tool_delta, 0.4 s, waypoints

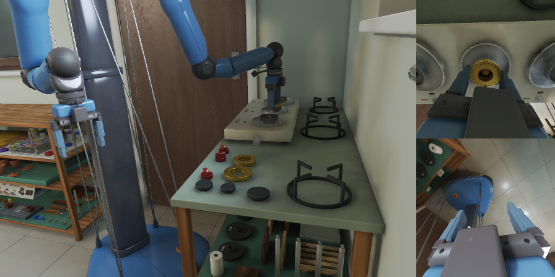R -361 255 749, 0 100 0, -73 0 -68, 94. L 274 294 1289, 0 100 0, -52 0 -86, 65. Base. Camera 384, -2 32 95, 100 7 0

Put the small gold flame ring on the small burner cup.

R500500500 L500500502500500500510 B500500500
